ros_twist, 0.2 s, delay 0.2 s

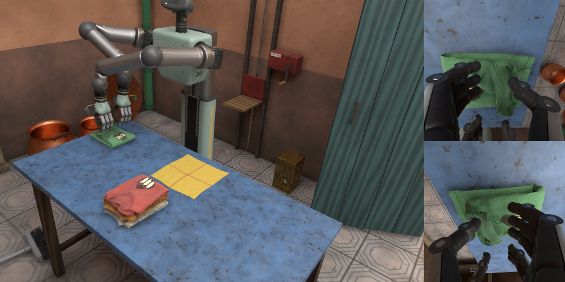R 423 -101 889, 20 0 -98, 3 100 0, 42, tips 0 -30 145, 23 29 146, 0 29 147, -23 29 146. L 536 -101 890, 2 -5 -100, -2 -100 5, 42, tips 0 30 145, 23 -29 146, 0 -29 147, -23 -29 146. Base. Camera 1437 1307 1716, -70 -53 -48, -63 77 6

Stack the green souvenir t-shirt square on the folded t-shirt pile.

right_twist: {linear: {x: 0.002, y: 0.082, z: -0.003}, angular: {x: 0.03, y: 0.08, z: 0.00}}
right_gripper: {position: 0.042}
right_thumb: {thumb_x: 0.000, thumb_y: 0.000, thumb_z: 0.000}
right_index: {index_x: 0.000, index_y: 0.000, index_z: 0.000}
right_middle: {middle_x: 0.000, middle_y: 0.000, middle_z: 0.000}
right_ring: {ring_x: 0.000, ring_y: 0.000, ring_z: 0.000}
left_twist: {linear: {x: 0.001, y: 0.082, z: -0.003}, angular: {x: 0.03, y: 0.00, z: 0.00}}
left_gripper: {position: 0.042}
left_thumb: {thumb_x: 0.000, thumb_y: 0.000, thumb_z: 0.000}
left_index: {index_x: 0.000, index_y: 0.000, index_z: 0.000}
left_middle: {middle_x: 0.000, middle_y: 0.000, middle_z: 0.000}
left_ring: {ring_x: 0.000, ring_y: 0.000, ring_z: 0.000}
cmd_vel: {linear: {x: 0.000, y: 0.000}, angular: {z: 0.00}}
